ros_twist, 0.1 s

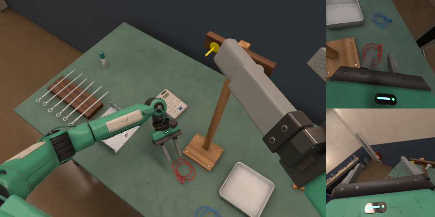R 354 -95 907, 61 79 -7, 72 -59 -37, 110. L 548 73 98, -40 -65 -65, -85 52 0, 39. Camera 169 -83 1070, 47 26 -84, 51 -86 2

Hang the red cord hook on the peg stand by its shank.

right_twist: {linear: {x: 0.000, y: 0.000, z: 0.000}, angular: {x: 0.00, y: 0.00, z: 0.00}}
right_gripper: {position: 0.110}
left_twist: {linear: {x: -0.051, y: -0.069, z: -0.082}, angular: {x: 0.00, y: 0.00, z: 0.00}}
left_gripper: {position: 0.022}
